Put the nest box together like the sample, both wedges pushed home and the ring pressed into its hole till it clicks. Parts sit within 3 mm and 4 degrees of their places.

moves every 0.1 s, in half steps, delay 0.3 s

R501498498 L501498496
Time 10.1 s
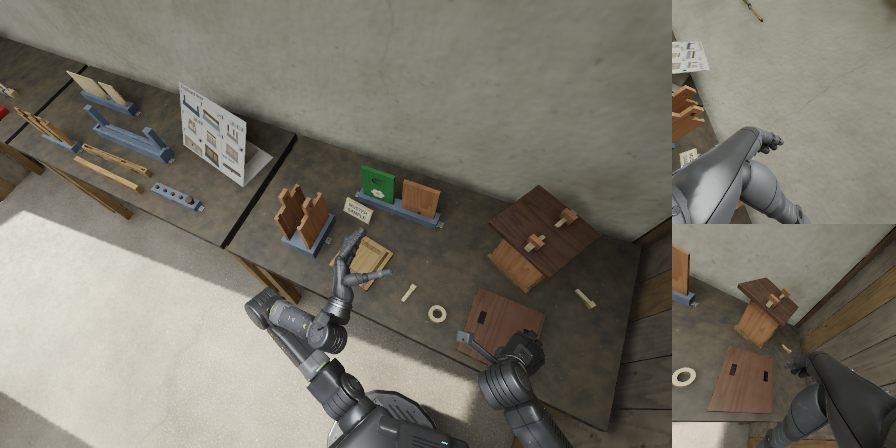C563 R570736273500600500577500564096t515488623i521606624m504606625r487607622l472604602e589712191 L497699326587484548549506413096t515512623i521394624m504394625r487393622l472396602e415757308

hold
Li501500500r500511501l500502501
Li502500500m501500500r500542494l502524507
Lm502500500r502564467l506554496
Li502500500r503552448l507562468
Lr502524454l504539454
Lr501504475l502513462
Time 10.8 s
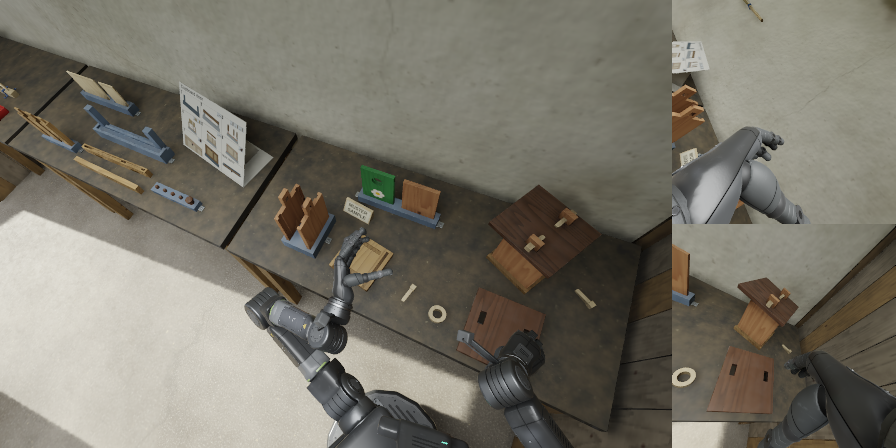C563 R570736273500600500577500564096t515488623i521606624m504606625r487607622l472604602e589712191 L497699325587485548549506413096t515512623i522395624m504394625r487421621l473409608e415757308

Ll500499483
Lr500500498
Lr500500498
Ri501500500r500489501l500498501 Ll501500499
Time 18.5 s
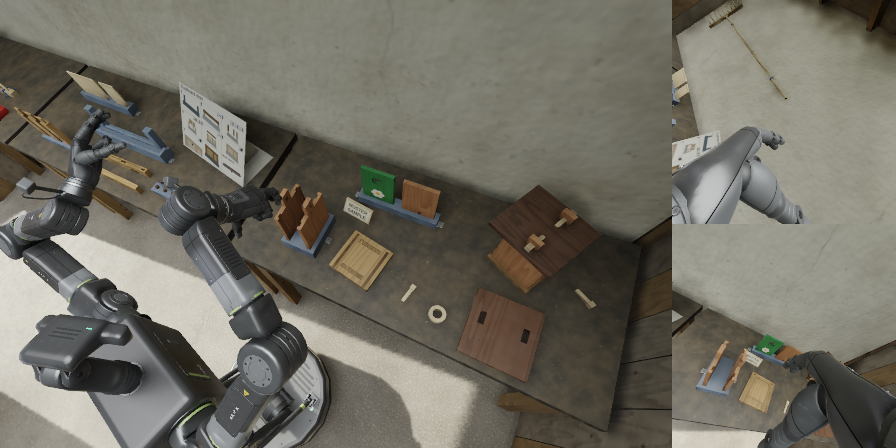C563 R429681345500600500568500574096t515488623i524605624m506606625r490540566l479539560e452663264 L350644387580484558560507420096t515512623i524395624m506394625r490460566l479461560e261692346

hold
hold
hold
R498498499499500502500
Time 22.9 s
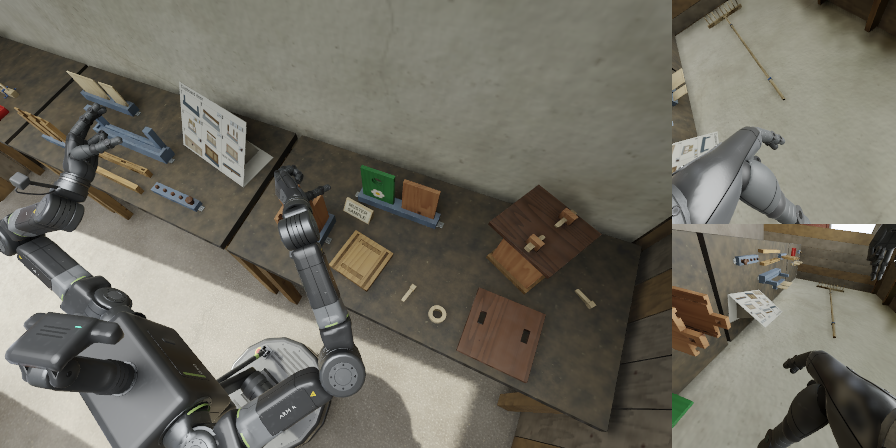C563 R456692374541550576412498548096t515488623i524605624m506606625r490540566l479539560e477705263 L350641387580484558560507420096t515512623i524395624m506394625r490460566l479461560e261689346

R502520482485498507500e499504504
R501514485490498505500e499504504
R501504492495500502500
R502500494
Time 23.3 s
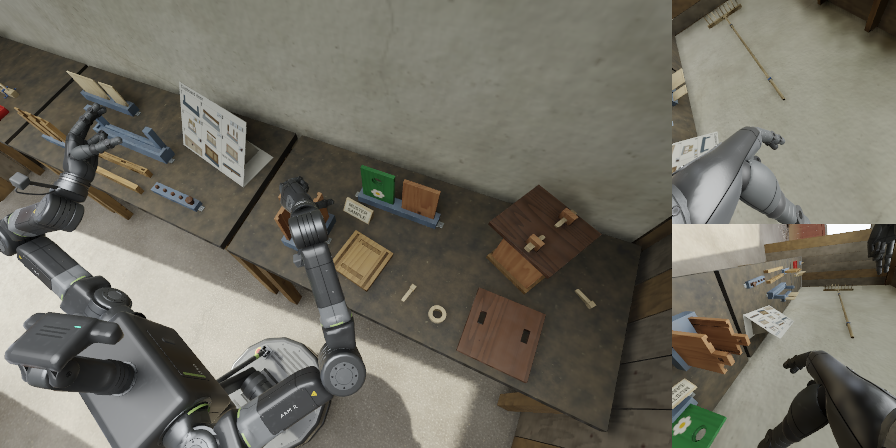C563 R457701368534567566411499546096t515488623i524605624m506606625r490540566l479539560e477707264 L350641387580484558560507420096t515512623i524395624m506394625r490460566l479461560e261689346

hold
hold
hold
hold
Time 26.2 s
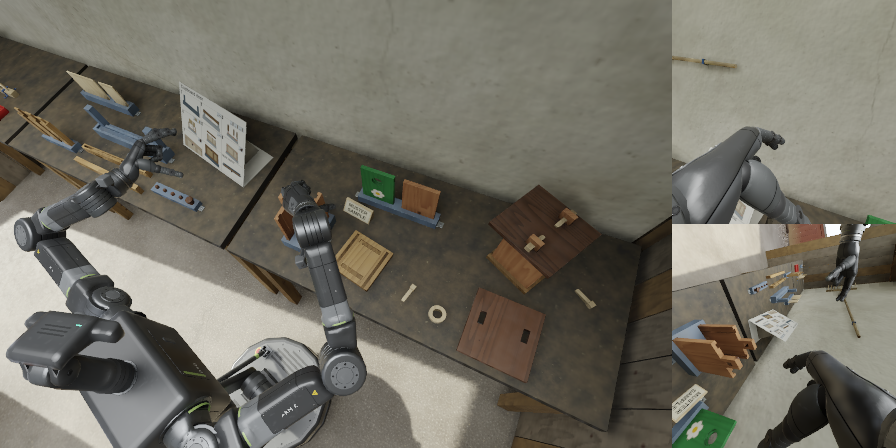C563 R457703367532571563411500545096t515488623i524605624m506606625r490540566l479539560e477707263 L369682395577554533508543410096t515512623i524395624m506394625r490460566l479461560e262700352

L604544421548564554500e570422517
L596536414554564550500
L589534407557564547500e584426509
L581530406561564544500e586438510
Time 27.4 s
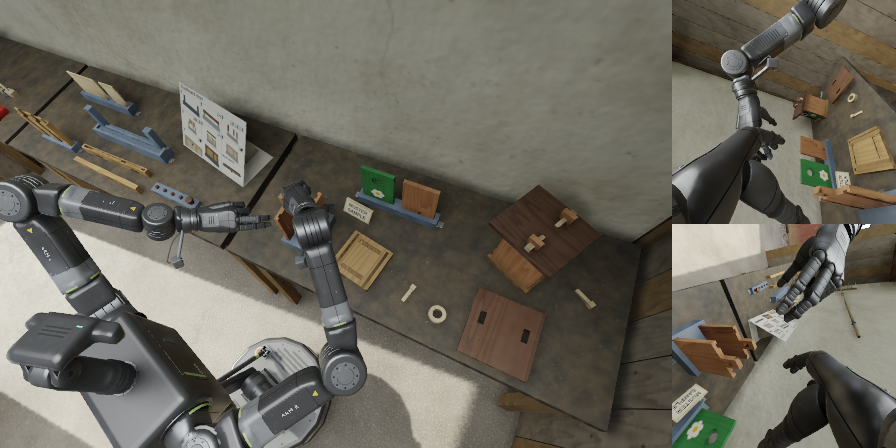C563 R458703366532571563411500545096t515488623i524605624m506606625r490540566l479539560e477707264 L416708354541577549409531528096t515512623i524395624m506394625r490460566l479461560e301652349

L512510473526520510500e527492495
L508504479519514507500
L502502488509508505500
hold
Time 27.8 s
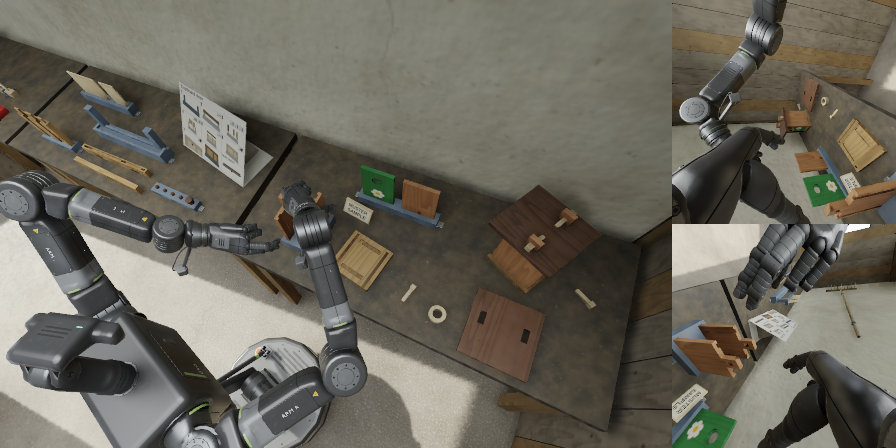C563 R458703366532571563411500546096t515488623i524605624m506606625r490540566l479539560e477707263 L421711345544568559416508554096t515512623i524395624m506394625r490460566l479461560e311648347

hold
hold
hold
hold
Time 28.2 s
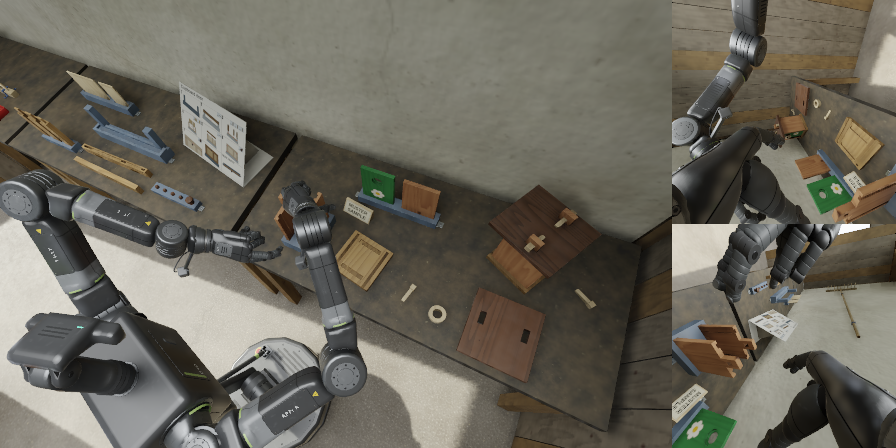C563 R458703366532571563411500545096t515488623i524605624m506606625r490540566l479539560e477707264 L423712343546564561420500560096t515512623i524395624m506394625r490460566l479461560e313648347

L499496496
L500496494
hold
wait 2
L498498499e497512514
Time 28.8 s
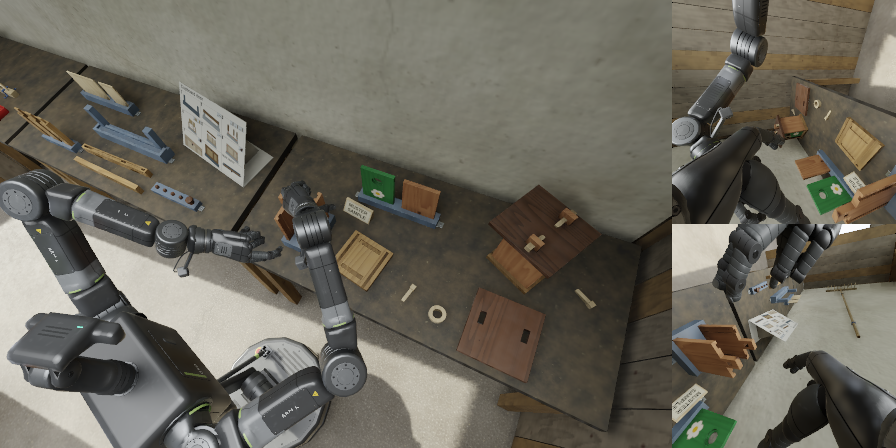C563 R458703366532571563411500545096t515488623i524605624m506606625r490540566l479539560e477707264 L423712343546565561420500560096t515512623i524395624m506394625r490460566l479461560e313648348

L493494508501498498500
L487488525501494496500
L475482544501488496500
L465476562501482496500e449514505
L451472576500478494500
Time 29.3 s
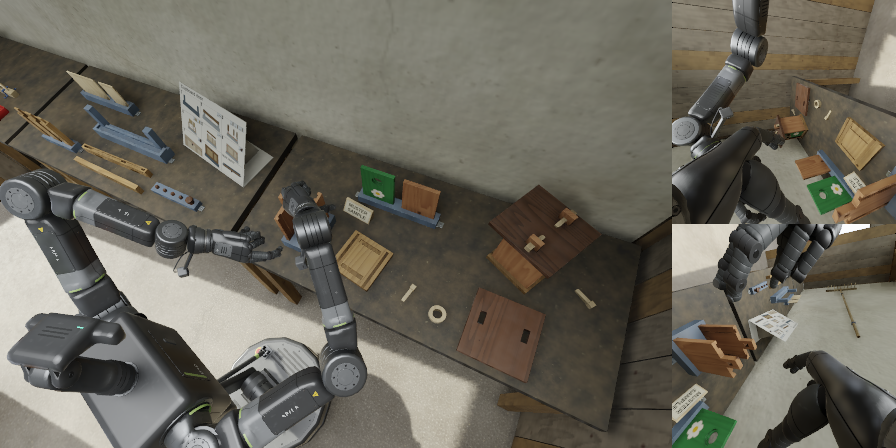C563 R458703366532571563411500546096t515488623i524605624m506606625r490540566l479539560e477708264 L422712343546565561420501560096t515512623i524395624m506394625r490460566l479461560e313649349

L440472589498476493500
L427476595495474492500e412542506
L417482598492474493500e408556507
L409494592488474491500
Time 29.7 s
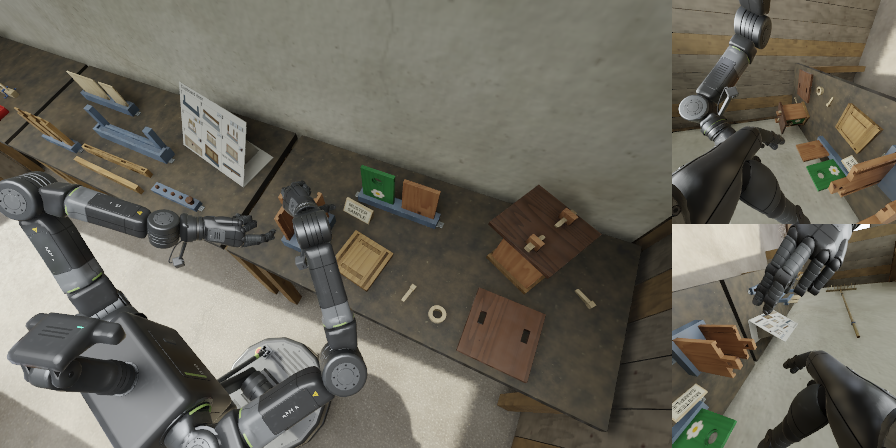C563 R458702366532571563411500545096t515488623i524605624m506606625r490540566l479539560e477707264 L416708355541563566414503551096t515512623i524395624m506394625r490460566l479461560e303652350

L407506585486476493500
L410520571481480493500
L417534557477486492500
L432548541474492490500e435614510
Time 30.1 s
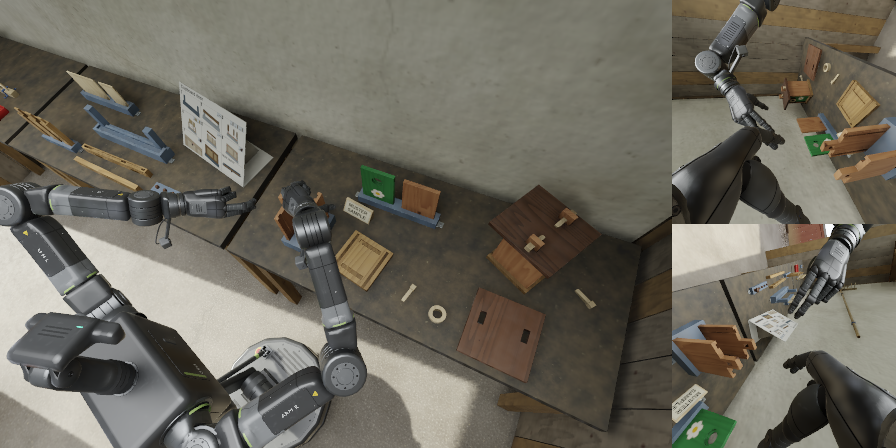C563 R458703366532571563411500545096t515488623i524605624m506606625r490540566l479539560e477708264 L400705374533564569407510535096t515512623i524395624m506394625r490460566l479461560e285663352

L450558520471500492500e452614510
L469564504471506492500e468616512
L490564486474514490500e483626517
L508562473474520488500e498622518
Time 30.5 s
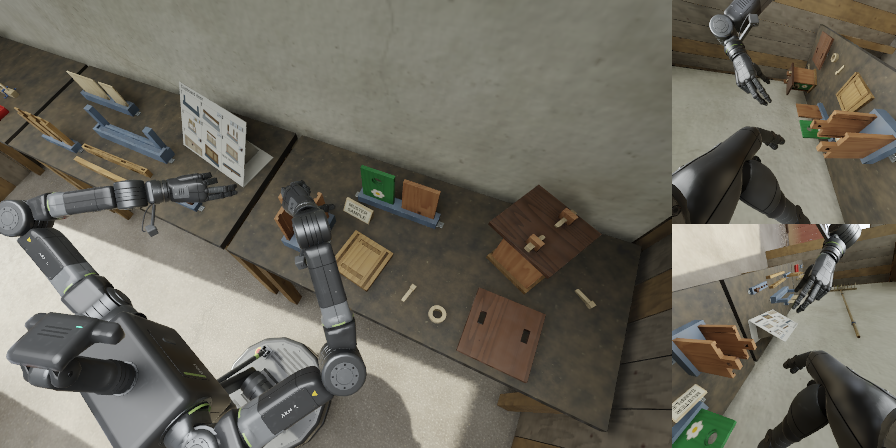C563 R457703367532571563411500545096t515488623i524605624m506606625r490540566l479539560e477708264 L384711386531572562405521524096t515512623i524395624m506394625r490460566l479461560e270684354

L521554461476524489500e510610519
L531546452479528488500
L539534446483530487500
L539528446485528488500
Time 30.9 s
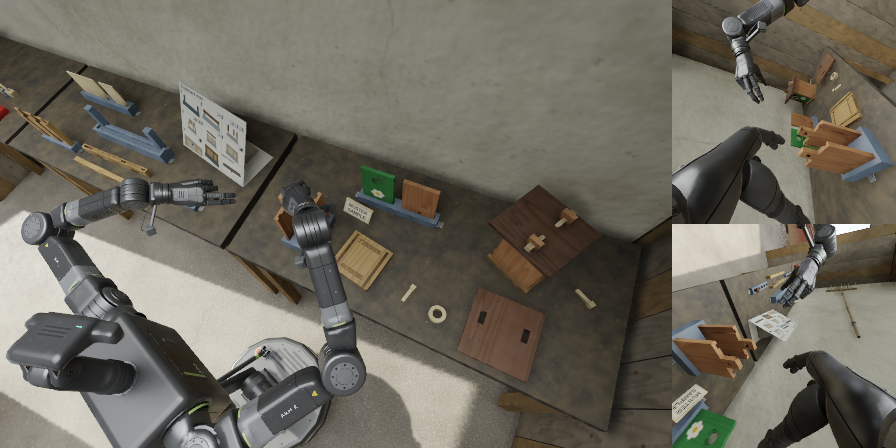C563 R457703366532571563411500545096t515488623i524605624m506606625r490540566l479539560e477707263 L381724384541580544409532527096t515512623i524395624m506394625r490460566l479461560e266708357

L536520447487526489500e531562514
L532512452491522490500
L525506460495518492500
L517502470496512494500
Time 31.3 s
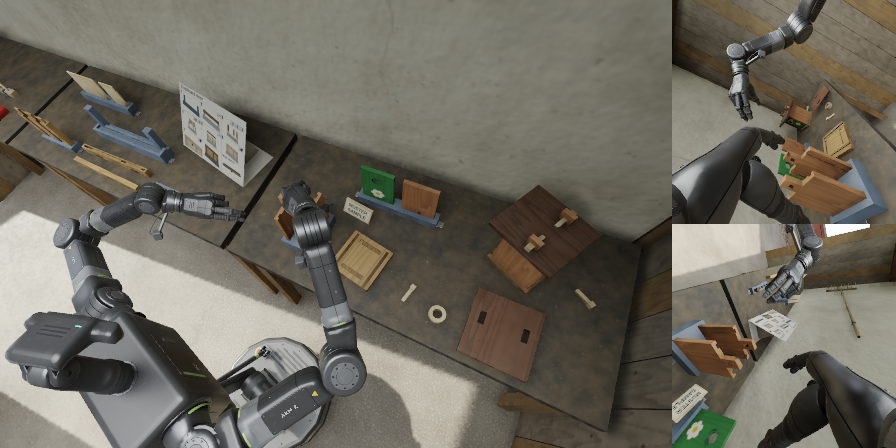C563 R458703367532571563411500546096t515488623i524605624m506606625r490540566l479539560e477707263 L388733374554580525419543539096t515512623i524395624m506394625r490460566l479461560e271727360

L508500484
L503498492498502499500
L501498496500502500500
hold
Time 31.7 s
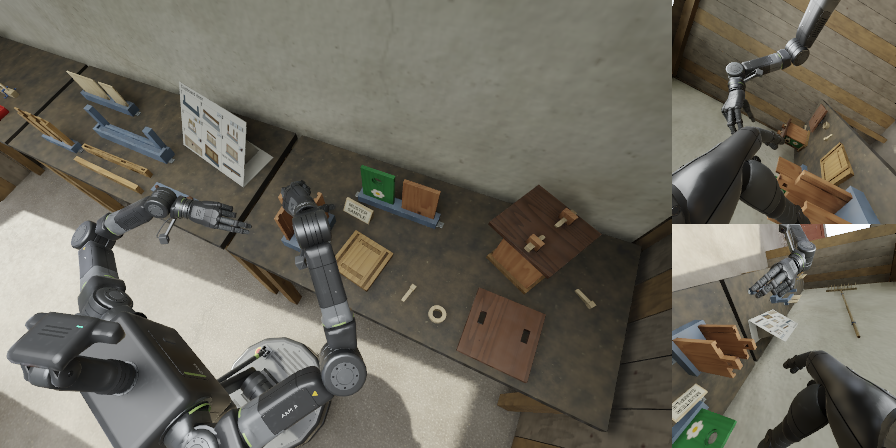C563 R458703366532571563411500545096t515488623i524605624m506606625r490540566l479539560e477707263 L394735366561578513427550546096t515512623i524395624m506394625r490460566l479461560e276735362

hold
hold
hold
R490520505t500504501i500493501m500496500 L514514484506500500500t500496501i500507501m500504500
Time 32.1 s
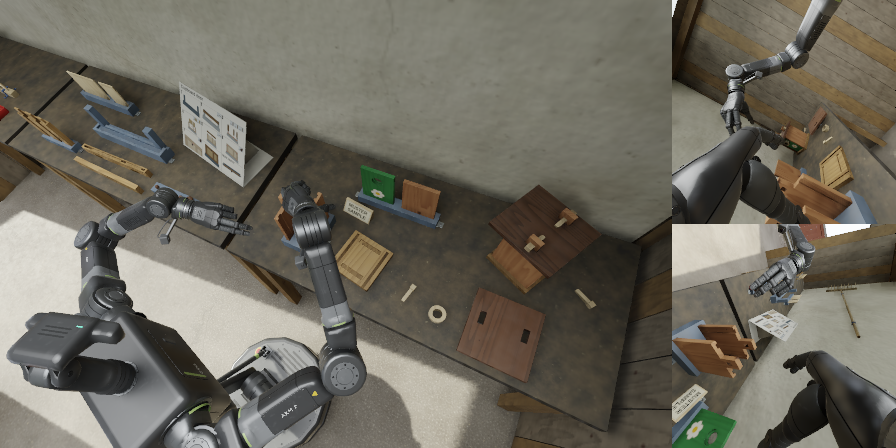C563 R457703367532571563411500545096t515488623i524605624m506606625r490540566l479539560e477707264 L394735366562578512427550547096t515512623i524395624m506394625r490460566l479461560e277736362

R477544515t500510501i500487501m500490500 L531534469512498502500t500490501i500513501m500510500
R464574527t500511501i500486501m500488500 L550558450519498505500t500489501i500514501m500512500
R458586534t500512500i500488500m500488500 L562572442524498509500t500488500i500511500m500512500
R452596538t500512500i500489500m500488500 L568580436527500508500t500488500i500511500m500512500
R452598538t500513500i500489500m500488500 L570578436527498508500t500487500i500511500m500512500
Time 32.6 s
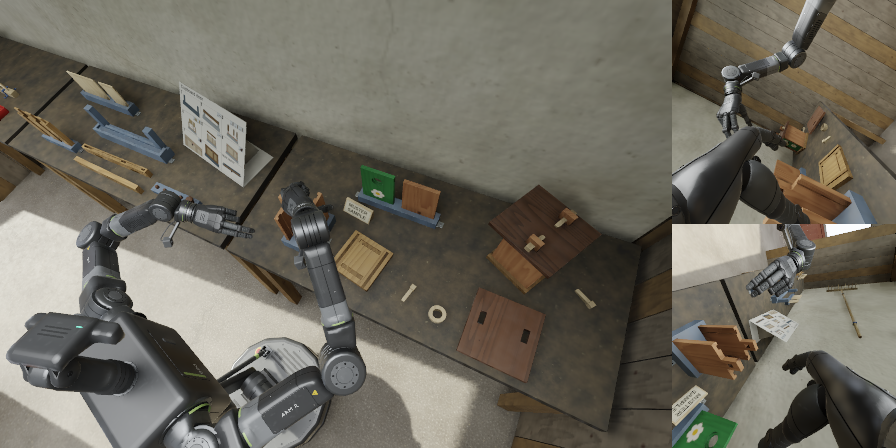C563 R456707368532571563411500546093t515492624i524598626m506602625r490540566l479539560e476710264 L397738363561578515427548549093t515508624i524402626m506398625r490460566l479461560e279738363

R451598535500498500500t500513500i500491500m500488500 L568578436527498508500t500486500i500511500m500512500
R453594534t500505500i500495500m500495500e477544523 L568578436529498508500t500488500i500512500m500512500
R462576529t500503500i500497500m500495500e480530520 L568580436530498507500t500490500i500512500m500512500
R473554520t500499500i500499500m500499500e484524515 L568580436528498506500t500491500i500513500m500512500
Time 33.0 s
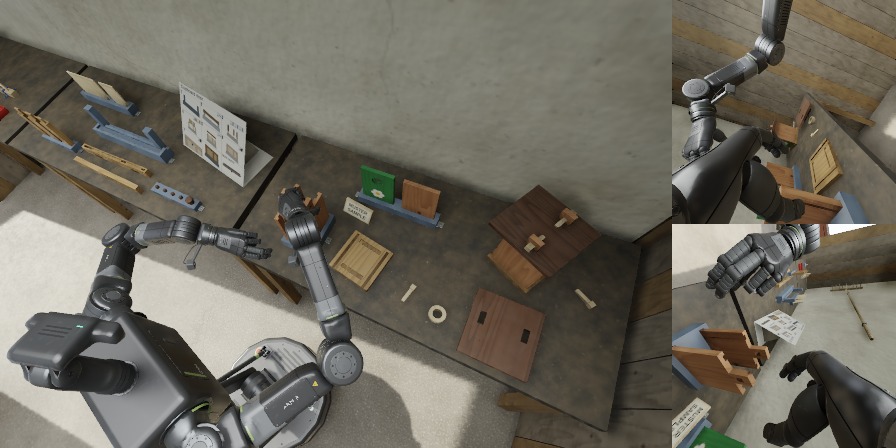C563 R447725376532571563411500545063t515507624i524583626m506587625r490540566l479539560e473719269 L409753353557578528424536555063t515493624i524417626m506414625r490460566l479461560e293750365

R485528507t500509499i500495499m500495499r500501499l500500499 L568580436527498508500t500491500m500512500
R494510500t500501500i500499500m500498500r500501500 L568580436529498508500t500490500i500506500m500510500
Rt500506500i500497500m500496500 L568580437527498508500t500491500i500504500m500505500
Rt500498500i500502500m500500501 L564578441525498507500t500497499i500504499m500502499
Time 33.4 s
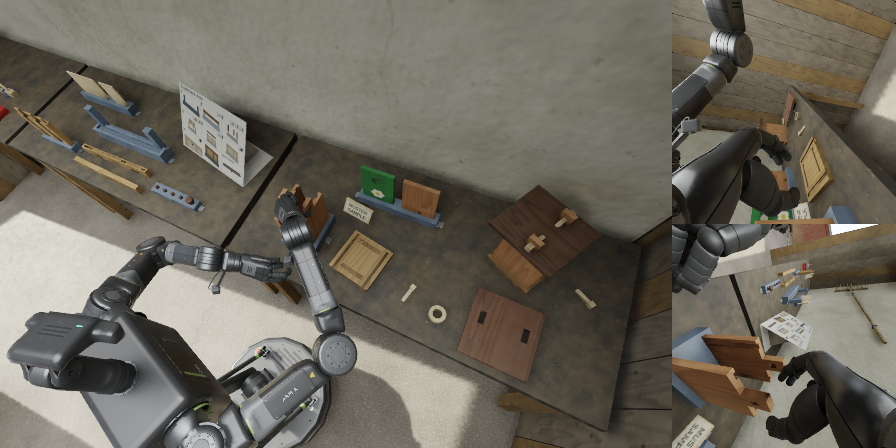C563 R439741382532571563411500545050t515514624i524578626m506579625r490540566l479539560e469726273 L423769341552574543422521559035t515480624i524431626m506428625r490460566l479461560e312767359

Rt500499500m500501500 L552562451521500506500t501486496i499510497m500508497r500499498l500500498
L537546462518500504500t500499500i500501500m500501500r500499500l500500499
L520524480t501490498i499504499m500504499r500500499l500500499
Lt499505502i500495501m500497501r500500501l500500501
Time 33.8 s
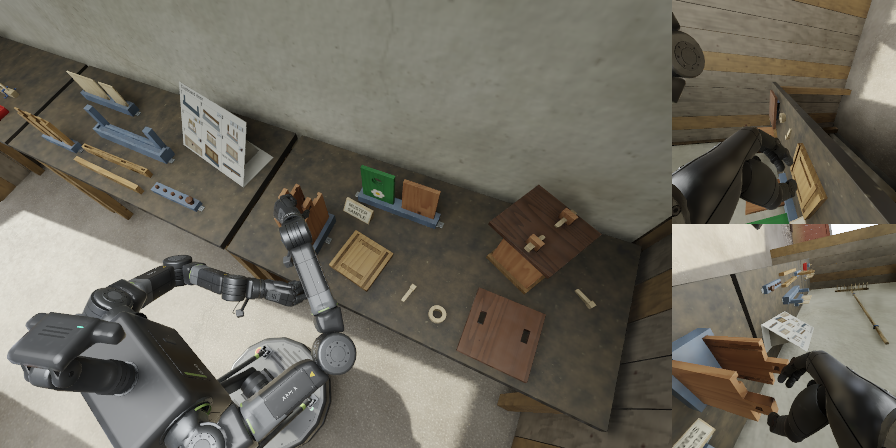C563 R439742382532571563411500545042t515518624i524575625m506576625r490541566l479539559e469727273 L436785330548568556420506560016t515469624i524438626m506437625r490460566l479461560e328778347

hold
hold
hold
hold
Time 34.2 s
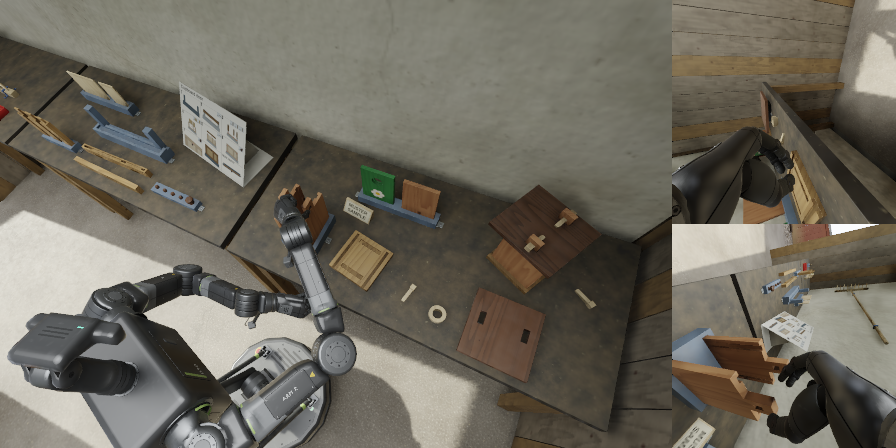C563 R439742382532571563411500545046t515516624i524577625m506578625r490541566l479539559e469727273 L441791325546564561420500560005t516462623i523443624m506441624r490460565l479461559e333782341

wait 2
R496498499 L497498501
hold
L499498502
hold
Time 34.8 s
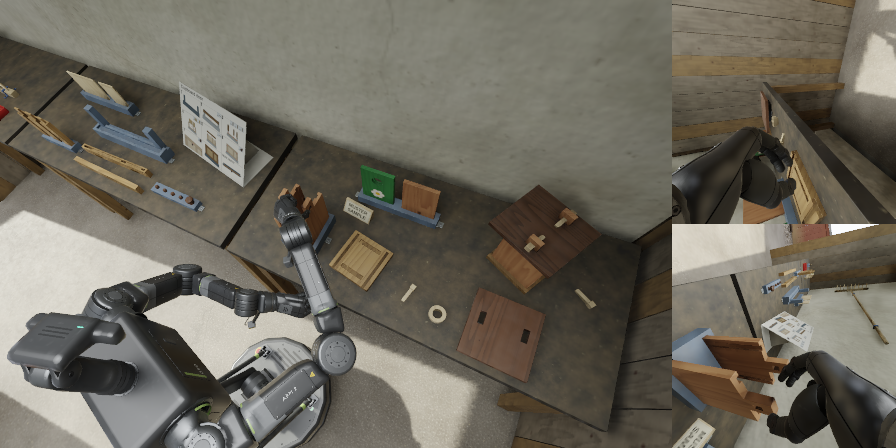C563 R439742382532571563411500545046t515516624i524577625m506578625r490541566l479539559e469727273 L441791325546564561420500560014t515468624i523439625m506439625r490459566l479461560e333781342

hold
hold
R506512513t500505500i500496500m500495500
R514526526500502500500
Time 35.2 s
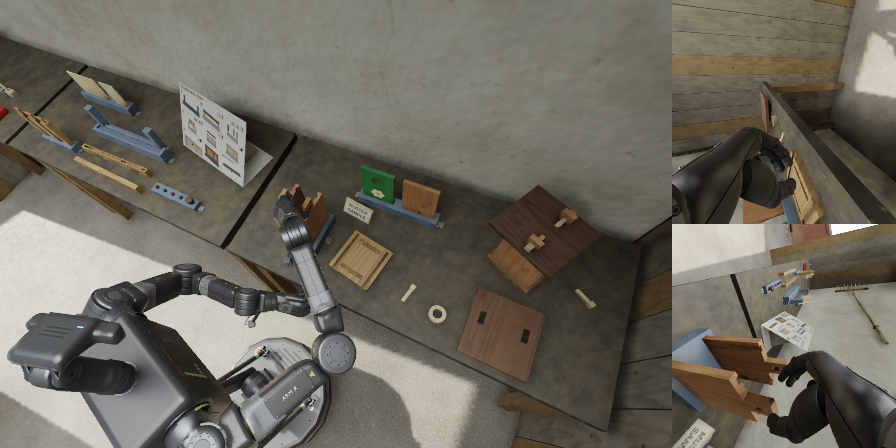C563 R438742383532571563411500545046t515516624i524577625m506578625r490541566l479539559e469727273 L441791326546564561420500560014t515468624i523439625m506439625r490459566l479461560e333781342

R517534534i500496500m500495500
R515530529t500504500i500496500m500495500
R506518517t500503500i500496500m500495500
R502506505t500503500i500496500m500495500
Rt500504500i500496500m500495500
